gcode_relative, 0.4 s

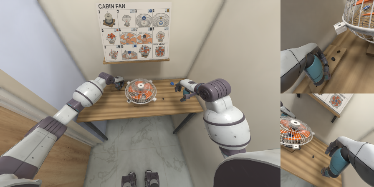R 510 -314 229, 12 -1 -99, 99 1 12, 58, tips 22 19 153, 34 97 155, 9 97 155. L 805 128 25, 4 -2 -100, -86 50 -5, 0, tips 24 -43 133, 27 -72 135, 9 -54 85. Base. Head -5 51. Camera 141 -7 732, 62 -6 -78, -9 -100 0

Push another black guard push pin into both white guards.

T2 G91 G1 X-0.1 Y0.2 Z13.6
T2 M100 (middle) 0.0 -0.1 -4.5
